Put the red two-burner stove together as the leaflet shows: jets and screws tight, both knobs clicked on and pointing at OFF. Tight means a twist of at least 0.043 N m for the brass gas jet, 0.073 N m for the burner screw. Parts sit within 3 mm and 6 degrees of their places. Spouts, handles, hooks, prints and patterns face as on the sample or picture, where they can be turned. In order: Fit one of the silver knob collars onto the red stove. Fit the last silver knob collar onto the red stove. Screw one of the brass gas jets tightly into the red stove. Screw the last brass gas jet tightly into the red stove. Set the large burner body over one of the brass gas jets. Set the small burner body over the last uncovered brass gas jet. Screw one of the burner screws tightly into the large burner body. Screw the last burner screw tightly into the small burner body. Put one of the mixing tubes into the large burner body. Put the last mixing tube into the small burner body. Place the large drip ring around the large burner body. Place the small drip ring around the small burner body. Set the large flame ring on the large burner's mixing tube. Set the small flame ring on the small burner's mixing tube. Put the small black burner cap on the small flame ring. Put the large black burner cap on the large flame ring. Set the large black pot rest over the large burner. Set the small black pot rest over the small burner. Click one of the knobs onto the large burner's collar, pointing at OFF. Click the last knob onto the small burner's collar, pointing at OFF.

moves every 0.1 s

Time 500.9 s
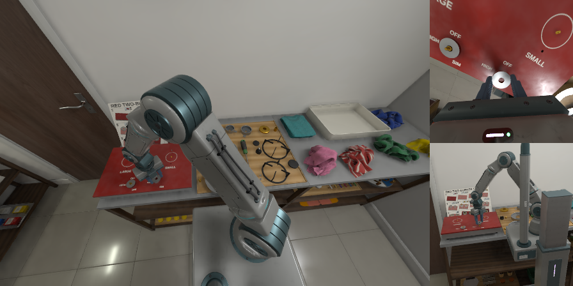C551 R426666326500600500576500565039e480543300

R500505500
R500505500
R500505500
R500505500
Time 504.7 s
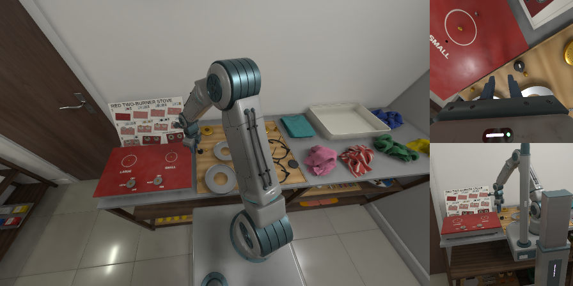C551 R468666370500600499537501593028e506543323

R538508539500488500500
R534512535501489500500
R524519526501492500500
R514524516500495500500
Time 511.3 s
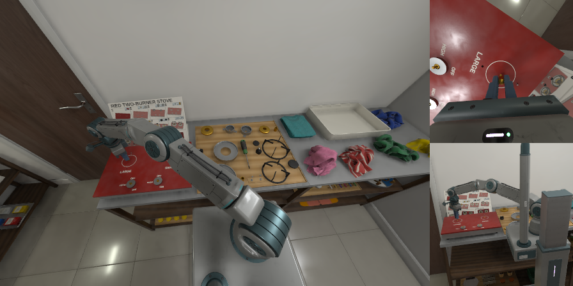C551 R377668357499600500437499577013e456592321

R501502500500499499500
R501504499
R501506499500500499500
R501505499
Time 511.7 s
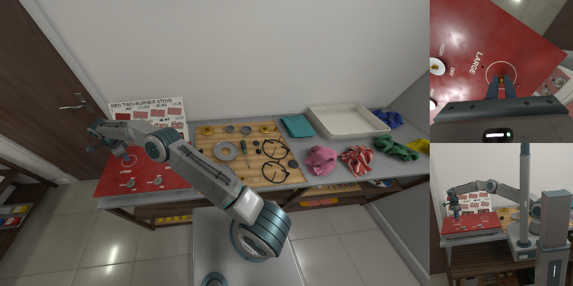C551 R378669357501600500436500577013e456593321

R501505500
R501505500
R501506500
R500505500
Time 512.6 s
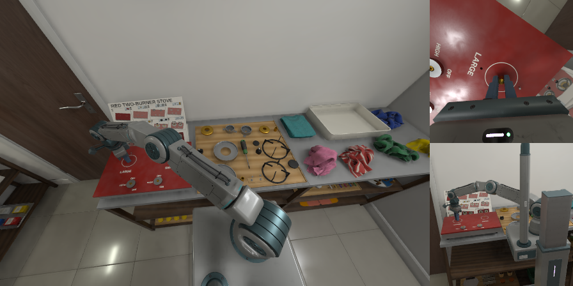C551 R378672357501600500436500577013e456594321

hold
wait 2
R500500500500522500500
R500500500500543500500
R500500500500554500500
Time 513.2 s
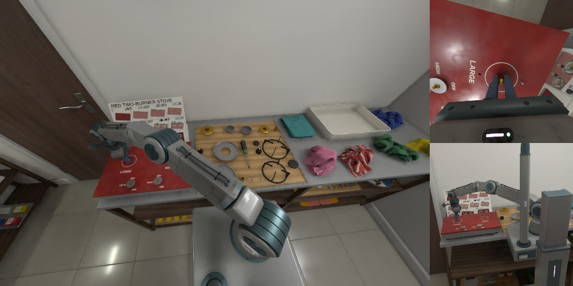C551 R378672357501600500470500595013e455594320

R500500500500555500500
R500500500500556500500
R500500500500556500500
R500500500500555500500
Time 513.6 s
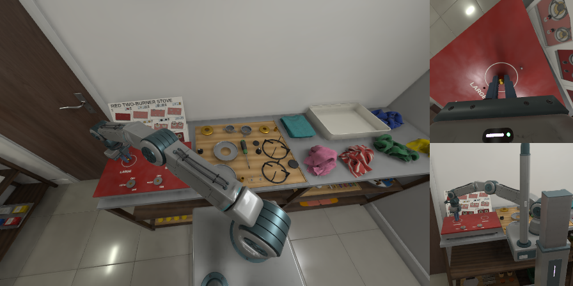C551 R378672357500600500537500593013e454593318

R500500500500555499500
R500500500500555499500
R500500500500556500500
R500500500501556500500
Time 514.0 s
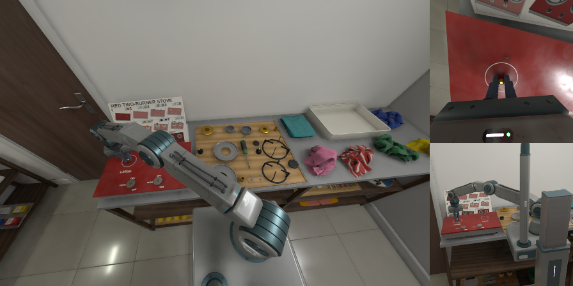C551 R378672357500600500592500540013e453592316

R500500500501555500500
R500500500501555500500
R500500500500555500500
R500500500500556500500
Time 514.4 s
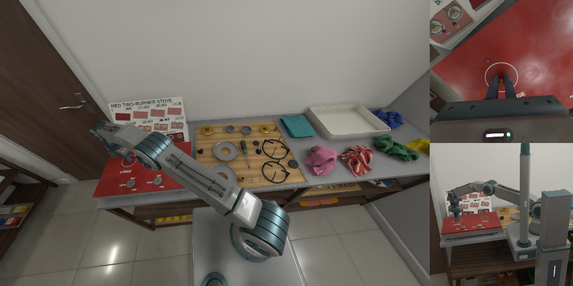C551 R378672357500600501593500464013e451592313

R500500500500556500500
R500500500501556499500
R500500500501553499500
R500500500500541500500
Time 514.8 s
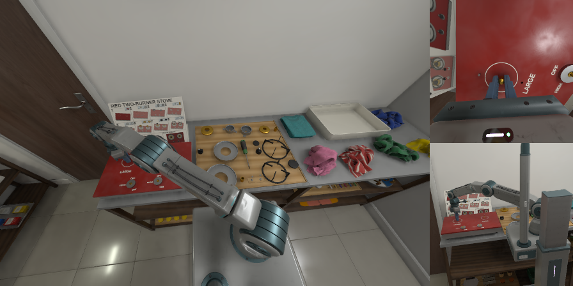C551 R378672357501600501534500406013e450592311

R500500500500527500500
R500500500500520500500
R500500500500518500500
R500500500500518500500
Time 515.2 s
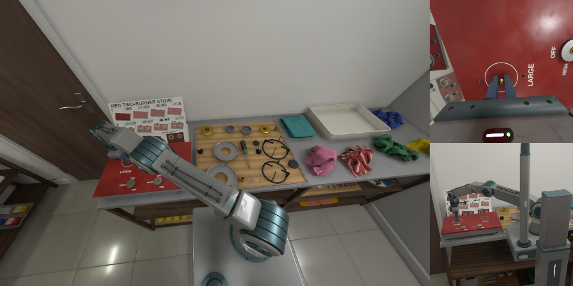C551 R378672357501600500505500400013e449592310

R500500500500520500500
R500500500501533500500
R500500500501543500500
R500500500500532500500
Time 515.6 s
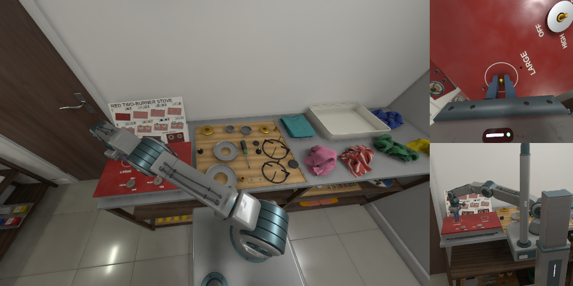C551 R378672357501600501459501409013e449593309

R500500501500513500500
hold
hold
R500500501500500500510
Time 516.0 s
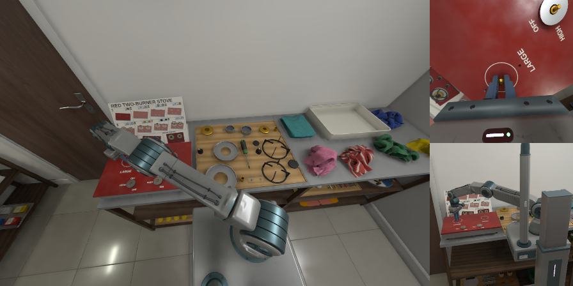C551 R378672357501600500454501411013e448593309

R500500501500500500507
R500500500
hold
R500499500500496500500
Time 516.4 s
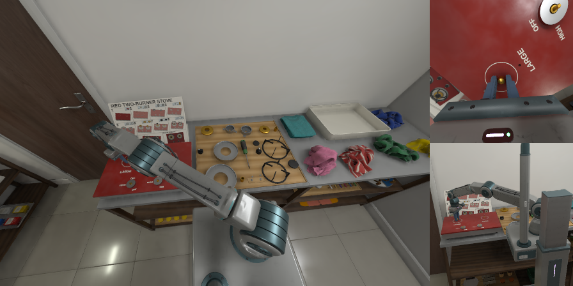C551 R378672357501600500454501411020e448593309

R500500500500477500500
R501500500500456500500
R501500500500444500500
R500499500499442501500
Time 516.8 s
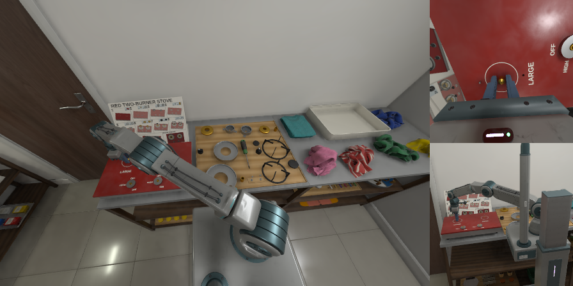C551 R378672357501600501503501400020e449593310

R500499500499442501500
R500499500499442500500
R500500499500441500500
R500501500500442500500
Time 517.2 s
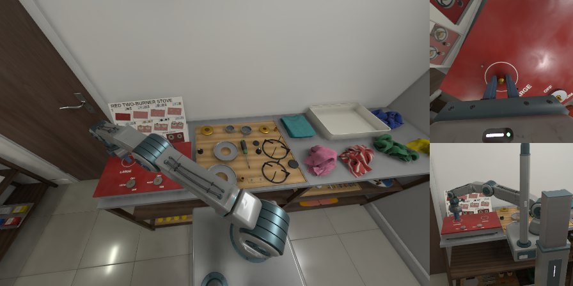C551 R378672357501600501582500443020e451592312

R500500500499442500500
R500499500499442500500
R500500500499441500500
R501499500499441501500
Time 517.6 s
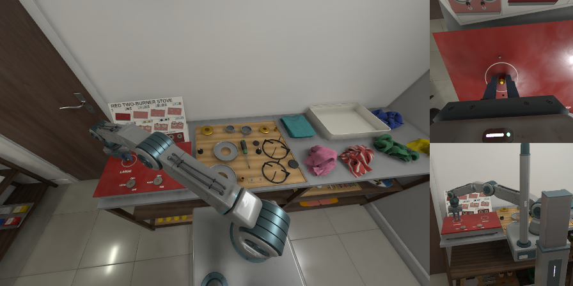C551 R378672357501600500598499521020e452593315

R501500499499442501500
R500499500500442500500
R500500500500442500500
R500500499499442500500
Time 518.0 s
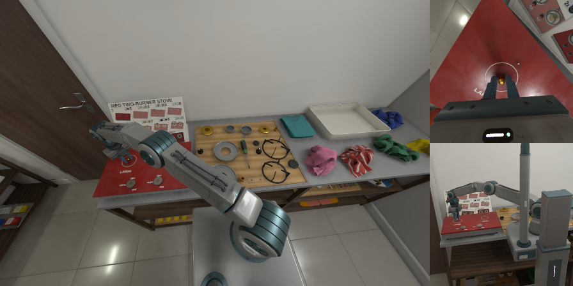C551 R378672357501600500551499586020e453593317

R501500500499442500500
R501500500500441500500
R500500500500441500500
R500499499499442500500
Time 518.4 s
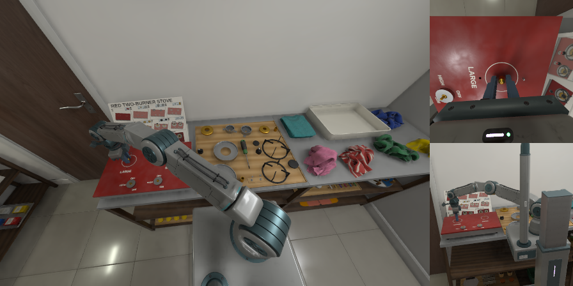C551 R378672357502600501471500596020e454594319

R500500500499442500500
R500500500499442501500
R500500500499442501500
R500499500500442500500
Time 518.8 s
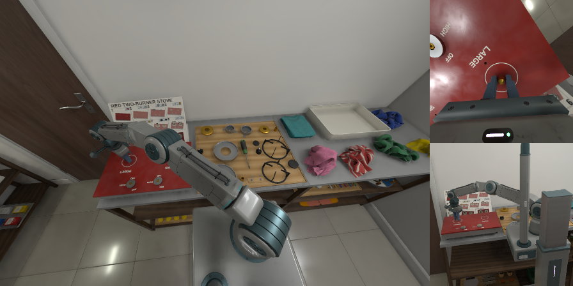C551 R378672357501600500411501545020e455595321

R500500501500441500500
R500499500500441500500
R501500500499442500500
R500499500499442500500
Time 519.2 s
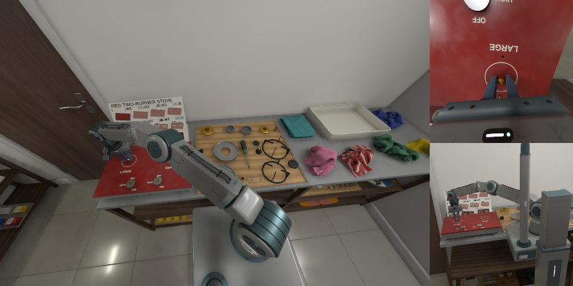C551 R378672357502600501407502465020e456596322

R500500500499442501500
R500500500499445501500
R501500500500464500500
R500500500
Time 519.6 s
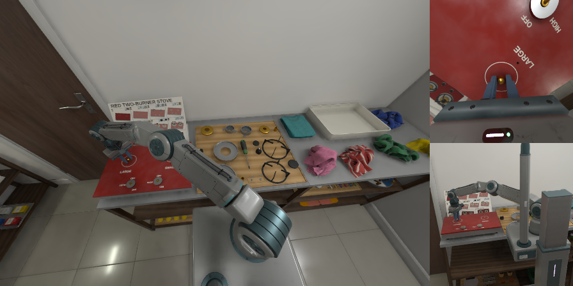C551 R378672357502600501445502417020e457596324

R500500499500498500500
R500499500500500501480
hold
R500500500
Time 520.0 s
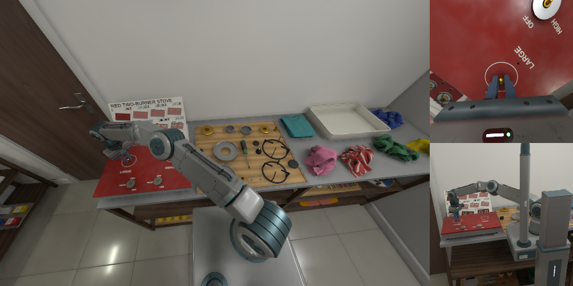C551 R378672357501600501445501416013e458596324

hold
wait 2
R500500500500523500500e500502501
R500500500500546500500
R500500500500558500500
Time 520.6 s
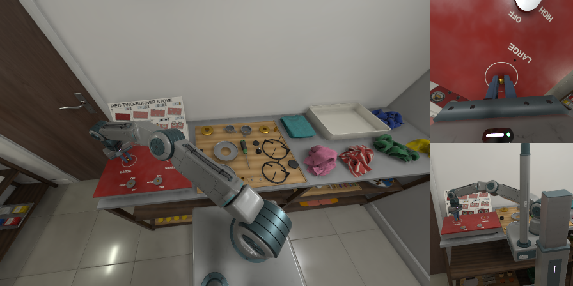C551 R378672357501600501423501437013e457596324

R500500500500558500500
R500500500501558500500
R500500500501558500500
R500500499501558500500
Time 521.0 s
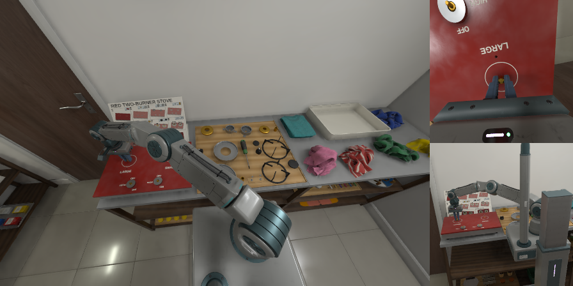C551 R378672357501600501401501513013e456595322

R500500500500559500500
R500500500500559500500
R500500500501558500500
R500500500501558500500
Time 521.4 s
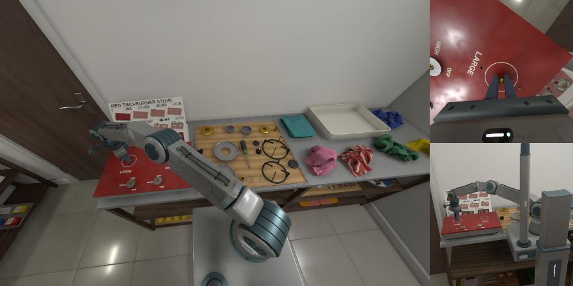C551 R378672357501600501435500576013e455594320

R500500500501558500500
R500500500501559500500
R500500500501559500500
R500500500501558500500
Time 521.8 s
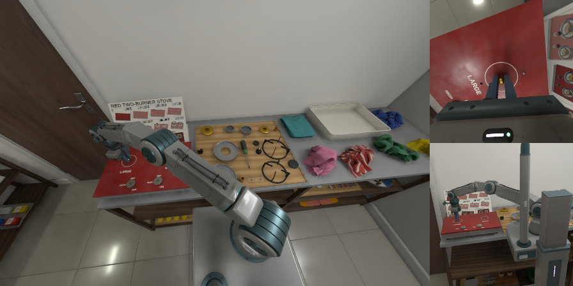C551 R378672357501600501522499598013e454593318

R500500500501558500500
R500500500501558500500
R500500500501558500500
R500500500501558500500
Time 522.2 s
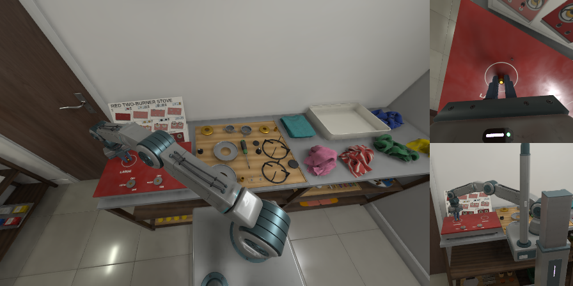C551 R378672357501600501586499551013e452592315

R500500500501559500500
R500500500501559500500
R500500500501558500500
R500500500501558500500
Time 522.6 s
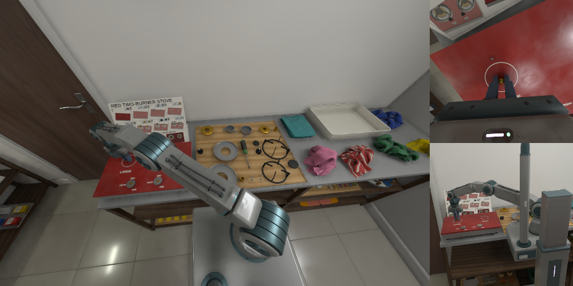C551 R378672357501600501596499471013e451592313

R500500500501558500500
R500500500501559500500
R500500500500559500500
R500500500501558500500
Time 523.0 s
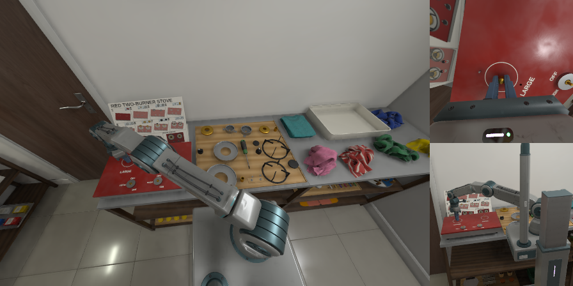C551 R378672357501600501553500415013e449593311

R500500500501558500500
R500500500501558500500
R500500501501555500500
R500500501501536500500
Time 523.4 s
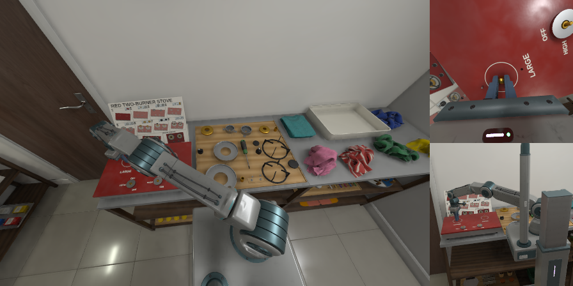C551 R378672357501600500466501406013e448594308

hold
hold
hold
R500500500500500500510
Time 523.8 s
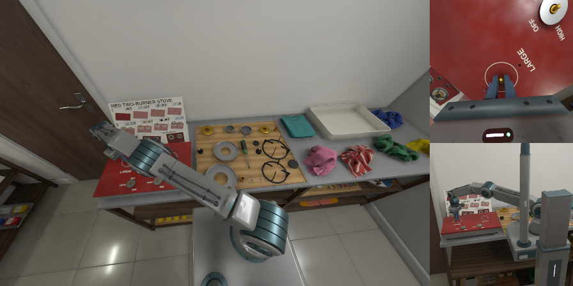C551 R378672357501600500454501411013e448594308

R500500500500500500507
hold
hold
R501499500500488500500
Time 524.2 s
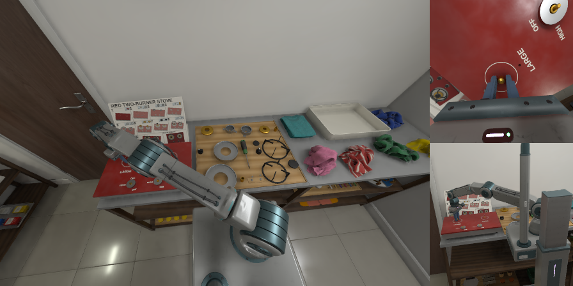C551 R378672357501600500454501411020e448594308

R500499500500466501500
R500500500500449501500
R500500500500442500500
R500499500499442500500
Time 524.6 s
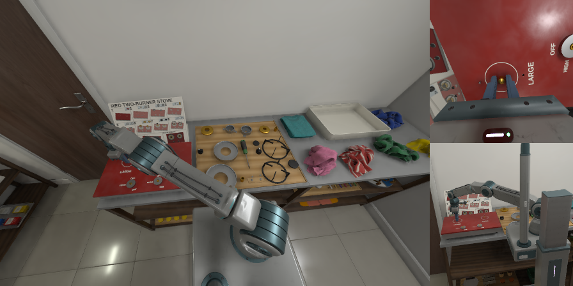C551 R378672357501600501503501400020e449593310

R500499500499442500500
R501500500499442501500
R500500499499441501500
R500499500499441500500
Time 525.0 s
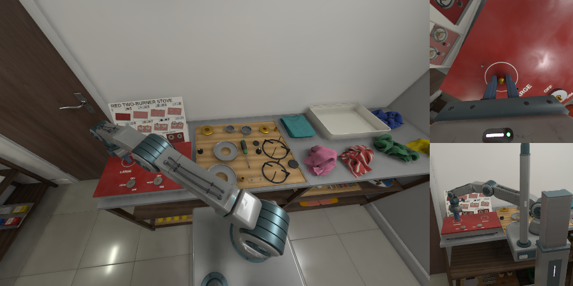C551 R378672357501600500582500442020e451592312

R501500500500442500500
R501500500500442500500
R500499500499442500500
R500500500499442500500
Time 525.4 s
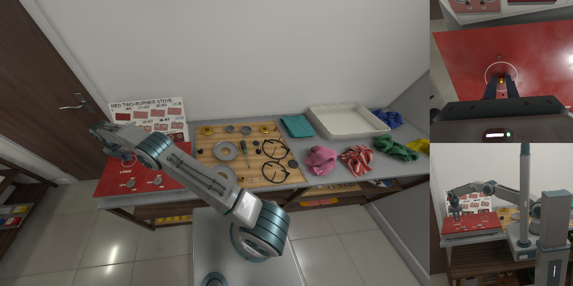C551 R378672357501600500599499511020e452593315

R500501500499442500500
R501499499499441501500
R501499500499441500500
R500499500499442500500
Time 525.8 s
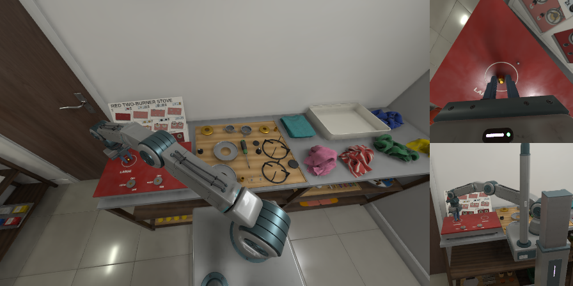C551 R378672357501600500551500586020e453593317

R500500500500442500500
R500500500500442501500
R501500500499441501500
R500500500499441500500
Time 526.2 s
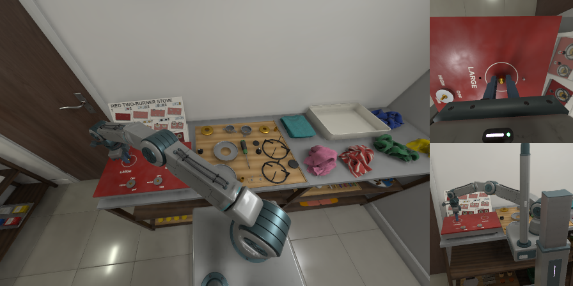C551 R378672357501600500472500596020e454594319

R500500500500442500500
R500500500500442500500
R500499500499442500500
R500500500499442500500
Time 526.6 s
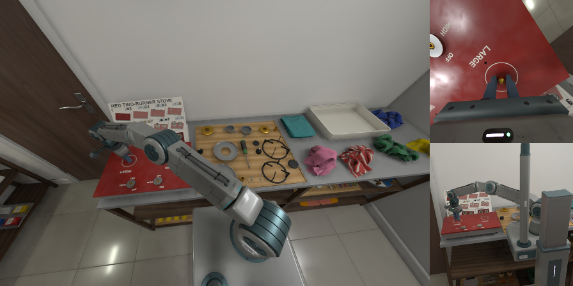C551 R378672357502600501415501553020e455595320

R500500500499442501500e505502508
R501499500499441501500
R501499500500441500500
R500500500500442500500
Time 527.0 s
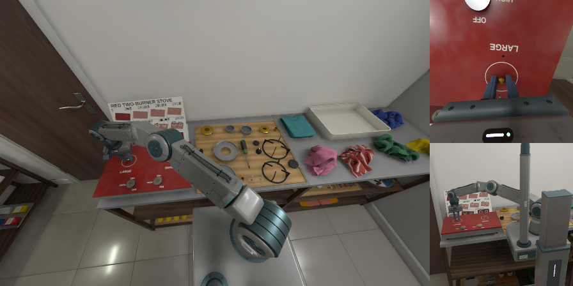C551 R378672357502600501407502464020e457596323

R499500499499442500500
R500500500499454500500
R500500500500476501500
R500500500500493501500
